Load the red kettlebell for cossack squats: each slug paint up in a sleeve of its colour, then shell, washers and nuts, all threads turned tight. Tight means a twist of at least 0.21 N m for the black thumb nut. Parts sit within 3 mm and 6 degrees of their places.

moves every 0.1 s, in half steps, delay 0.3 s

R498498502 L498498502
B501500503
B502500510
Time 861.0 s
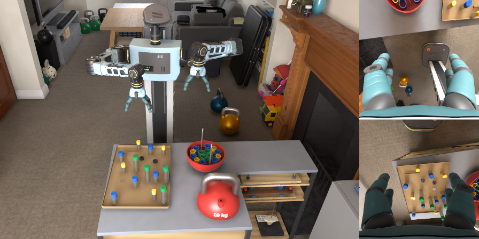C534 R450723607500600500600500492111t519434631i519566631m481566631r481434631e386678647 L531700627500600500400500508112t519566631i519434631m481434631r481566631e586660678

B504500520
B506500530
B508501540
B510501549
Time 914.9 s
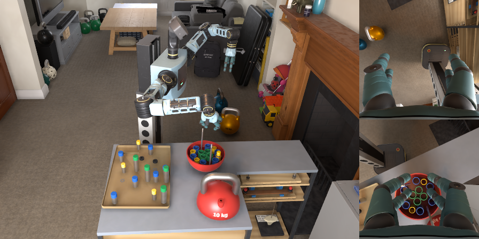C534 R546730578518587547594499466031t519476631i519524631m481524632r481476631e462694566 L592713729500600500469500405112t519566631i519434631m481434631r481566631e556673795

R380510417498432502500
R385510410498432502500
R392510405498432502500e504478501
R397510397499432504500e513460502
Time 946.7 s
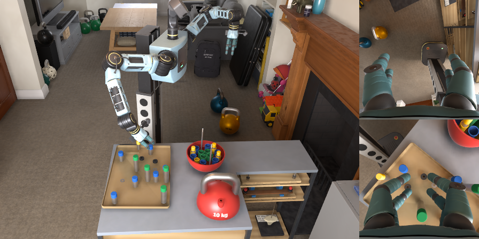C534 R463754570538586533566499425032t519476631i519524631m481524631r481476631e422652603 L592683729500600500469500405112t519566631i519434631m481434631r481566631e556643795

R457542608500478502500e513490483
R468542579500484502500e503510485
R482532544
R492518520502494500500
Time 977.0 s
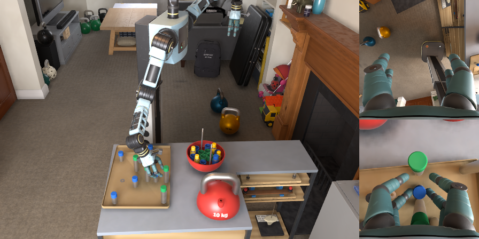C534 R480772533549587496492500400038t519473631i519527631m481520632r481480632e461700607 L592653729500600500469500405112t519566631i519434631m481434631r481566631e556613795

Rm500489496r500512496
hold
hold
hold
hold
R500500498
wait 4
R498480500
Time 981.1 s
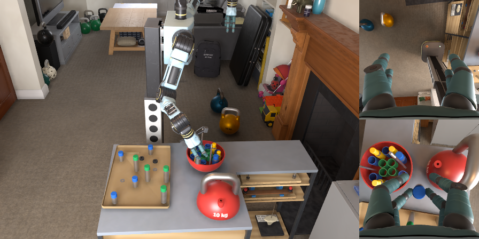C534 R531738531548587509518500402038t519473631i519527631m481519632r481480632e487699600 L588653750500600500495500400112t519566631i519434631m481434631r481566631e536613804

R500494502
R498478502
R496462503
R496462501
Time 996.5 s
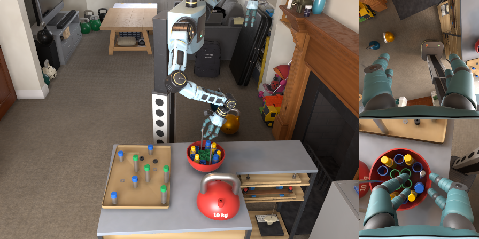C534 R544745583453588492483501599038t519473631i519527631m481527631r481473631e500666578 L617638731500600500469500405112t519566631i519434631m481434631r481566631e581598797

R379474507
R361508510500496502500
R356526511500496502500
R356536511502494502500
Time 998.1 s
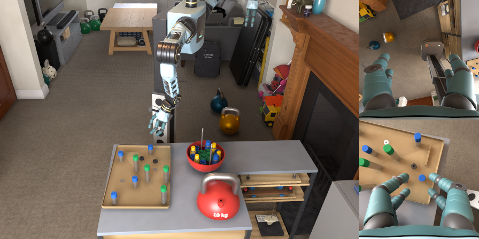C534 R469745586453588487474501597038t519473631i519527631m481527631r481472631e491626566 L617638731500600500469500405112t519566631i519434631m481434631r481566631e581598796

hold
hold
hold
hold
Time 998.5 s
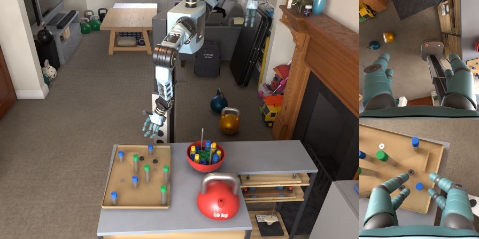C534 R463750587453587487474501597038t519473631i519527631m481527631r481472631e487630567 L617638731500600500469500405112t519566631i519434631m481434631r481566631e581598796

hold
R500500500
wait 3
R498524500
R496546499
R496570499
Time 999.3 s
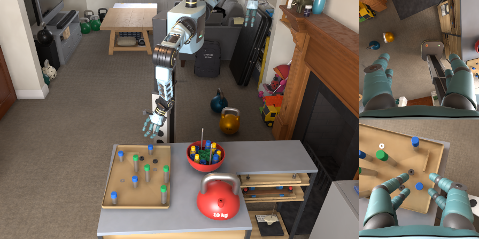C534 R464750587453587487474501597038t519473631i519527631m481527631r481472631e487630567 L617638731500600500469500405112t519566631i519434631m481434631r481566631e581598796

R494578499
R494582499
R496578499
R496568501
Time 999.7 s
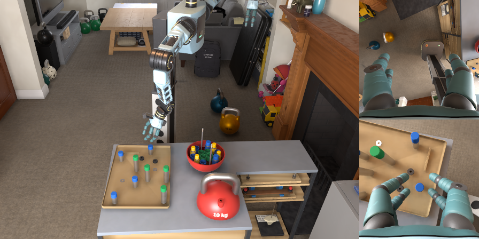C534 R463757586453587487474500597038t519473631i519527631m481527631r481472631e484635569 L617638731500600500469500405112t519566631i519434631m481434631r481566631e581598796

R498554502
R498534502
hold
R500506500
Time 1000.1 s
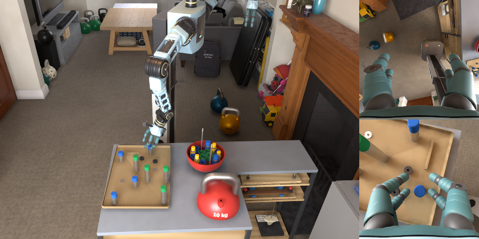C534 R463769586453587487474500597038t519473631i519527631m481527631r481472631e478647575 L617638731500600500469500405112t519566631i519434631m481434631r481566631e581598796

hold
hold
hold
Rm500491500r500509500
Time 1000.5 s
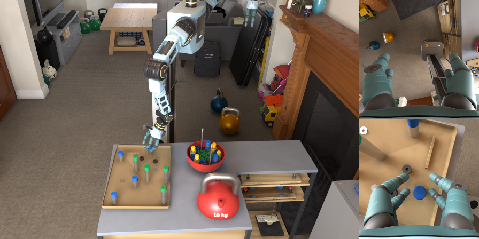C534 R463773586453587487474501597038t519473631i519527631m481527631r481472631e477651577 L617638731500600500469500405112t519566631i519434631m481434631r481566631e581598796

hold
hold
Rm500495500
Rm500493499r500504499
Rm500491498r500506498
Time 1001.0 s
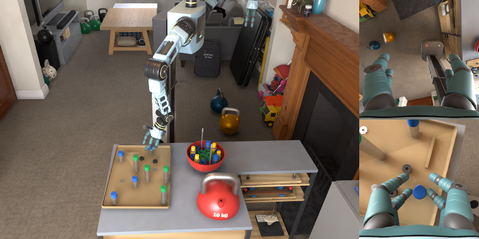C534 R463773586453587487474501597038t519473631i519527631m481521631r481479631e477651577 L617638731500600500469500405112t519566631i519434631m481434631r481566631e581598796

Rm500489497r500509498
Rm500489496r500511497
Rm500488496r500513496
Rr500514495
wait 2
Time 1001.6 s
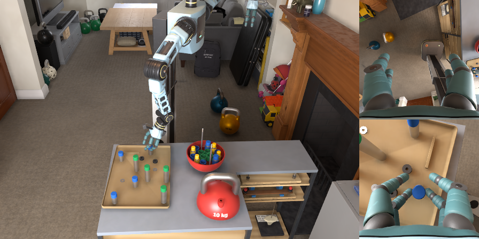C534 R463773586453587487474501597038t519473631i519527631m481519632r481480632e477651577 L617638731500600500469500405112t519566631i519434631m481434631r481566631e581598796

R500476500
R506452499500498500500
R531432494500488500500
R563426490500478500500 L498500502
R597432484500466500500
R618440478500460500500
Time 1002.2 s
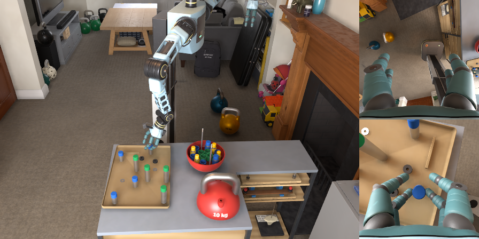C534 R463770586453587487474501596038t519473631i519527631m481519632r481480631e478649576 L617638731500600500469500405112t519566631i519434631m481434631r481566631e581598796

R626448476500456502500
R630450475500456500500
R630452475500454500500
R630452475500454500500
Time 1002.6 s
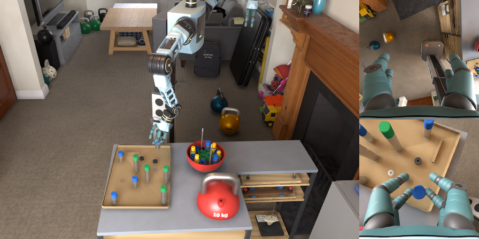C534 R476759583456587480459501591038t519473631i519527631m481519632r481480631e483641571 L617638731500600500469500405112t519566631i519434631m481434631r481566631e581598796

R630452477500454500500
R630452477500456500500
R630452475500456500500
R630452477500456498500
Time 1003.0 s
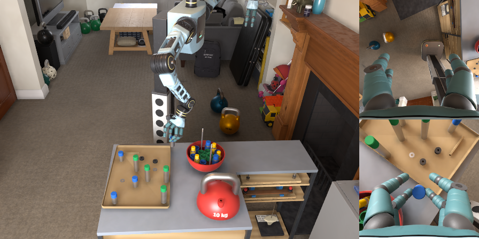C534 R497752579462587470438500578038t519473631i519527631m481519632r481480631e486639569 L617638731500600500469500405112t519566631i519434631m481434631r481566631e581598796

R630452477500456498500
R630450477500456498500
R632450477500454498500
R630454477500454498500e522544510
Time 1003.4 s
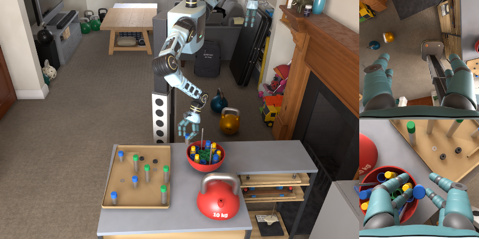C534 R518744575470587462421499561038t519473631i519527631m481519632r481480631e488642569 L617638731500600500469500405112t519566631i519434631m481434631r481566631e581598796

R628470478498456498500
R618494479498458500500
R595530484498468500500
R565560490500476498500
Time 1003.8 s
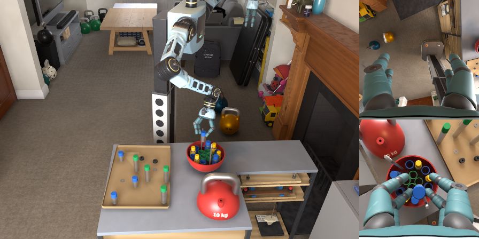C534 R543736570482588455407500536038t519473631i519527631m481519632r481480631e492650570 L617638731500600500469500405112t519566631i519434631m481434631r481566631e581598797

R536576495
R514576499
R500556502
R496534503
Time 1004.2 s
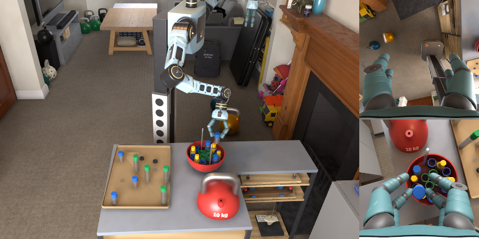C534 R558741567490587452402499520038t519473631i519527631m481519632r481480631e498661575 L617638731500600500469500405112t519566631i519434631m481434631r481566631e581598797

R496516503
hold
R498502502
hold
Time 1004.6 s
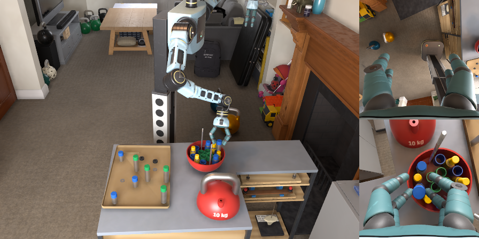C534 R559749567491587452402500518038t519473631i519527631m481519632r481480631e499664577 L617638731500600500469500405112t519566631i519434631m481434631r481566631e581598797

hold
hold
hold
hold
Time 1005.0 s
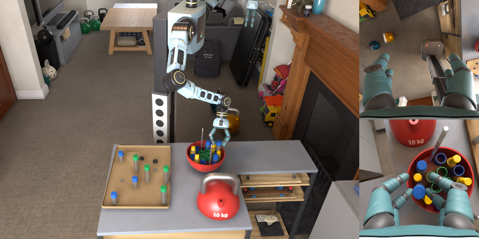C534 R559751567492587452402500518038t519473631i519527631m481519632r481480631e499665577 L617638731500600500469500405112t519566631i519434631m481434631r481566631e581598797

R496496503
hold
hold
hold
R497500505
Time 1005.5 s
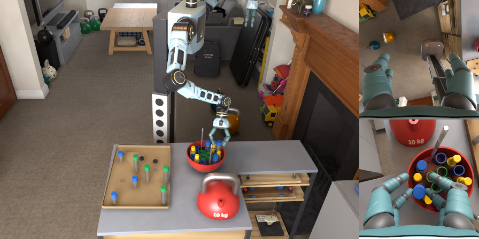C534 R559751567492587452402500518038t519473631i519527631m481519632r481480631e499665577 L617638731500600500469500405112t519566631i519434631m481434631r481566631e581598797

R497504505
R497506505
hold
R498502502
R498500502
hold
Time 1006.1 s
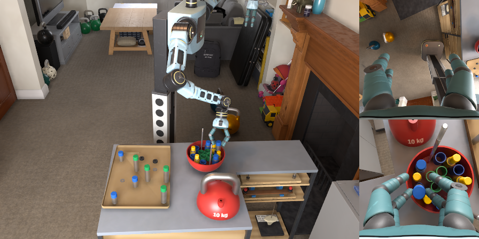C534 R559751567491587452402500518038t519473631i519527631m481519632r481480631e499665578 L617638731500600500469500405112t519566631i519434631m481434631r481566631e581598797

hold
R498504502
R498508502
R500516502
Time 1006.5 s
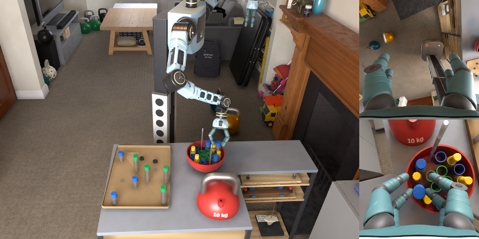C534 R559752568492587452402500518038t519473631i519527631m481519632r481480631e499665578 L617638731500600500469500405112t519566631i519434631m481434631r481566631e581598797

R500520500
R500526500
R498530502
R498532502
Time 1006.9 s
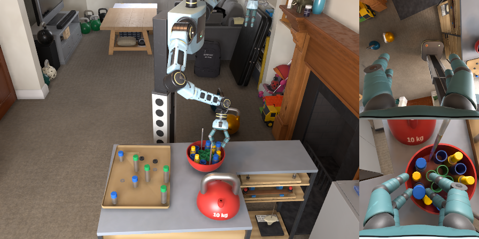C534 R559754568491587452402500518038t519473631i519527631m481519632r481480631e499666578 L617638731500600500469500405112t519566631i519434631m481434631r481566631e581598797

R498530502
R498522502
hold
R498502502
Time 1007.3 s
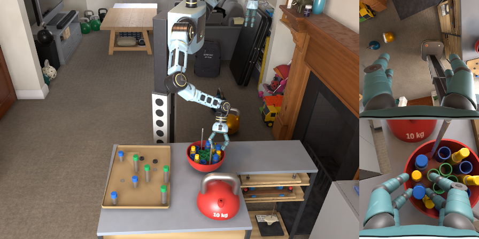C534 R559760568491587452402500518038t519473631i519527631m481519632r481480631e501669581 L617638731500600500469500405112t519566631i519434631m481434631r481566631e581598797

hold
hold
R498500500m500499500r500501500
Rm500501500r500501500
Rt500498500i500502500m500502500r500498500
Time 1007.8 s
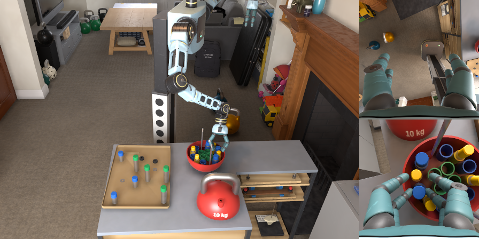C534 R559761568492587452402500518038t519473631i519527631m481519632r481480631e501670582 L617638731500600500469500405112t519566631i519434631m481434631r481566631e581598797

R498496500t500499500i500501500m500502500
R498472500t500501500i500501500
R496444501t500501500i500499500r500499500
R494412501
R484396501m500501500r500499500
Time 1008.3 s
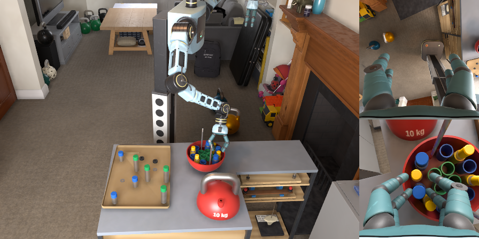C534 R559761568492587452402500518039t519472631i519528631m481521632r481478632e501670581 L617638731500600500469500405112t519566631i519434631m481434631r481566631e581598797

R455402500500498502500m500506499r500495499
R421422501500496502500m500505499
R386458501500494502500
R366490503500492502500
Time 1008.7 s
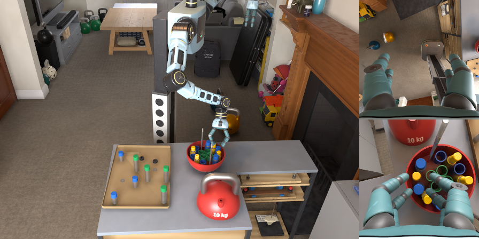C534 R558748568492587452402501518038t519473631i519527631m481522632r481477632e497661575 L617638731500600500469500405112t519566631i519434631m481434631r481566631e581598797

R354514503500492502500
R352524504500492502500
R350526504500492502500
R350526504502492502500
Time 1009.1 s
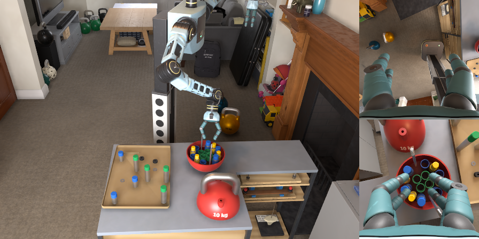C534 R543741568493587452401501515038t519473631i519527631m481527631r481473631e491647570 L617638731500600500469500405112t519566631i519434631m481434631r481566631e581598797

R350526504502492502500
R350526504502492500500
R350526504500492500500
R350526504500492500500
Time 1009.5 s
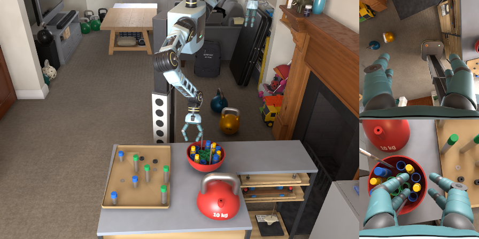C534 R520745568495587451401500510038t519473631i519527631m481527631r481473631e488635567 L617638731500600500469500405112t519566631i519434631m481434631r481566631e581598796

R350526504500492502500
R352526504500490502500
R352526504500490502500
R352526504500490500500
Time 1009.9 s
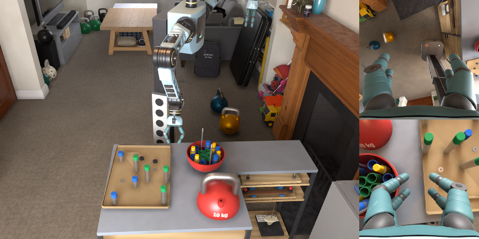C534 R496750568498587451400501505038t519473631i519527631m481527631r481473631e487631567 L617638731500600500469500405112t519566631i519434631m481434631r481566631e581598796

R350526504500492500500
R350528504500492500500
R352528504500492502500
R352526504500492502500
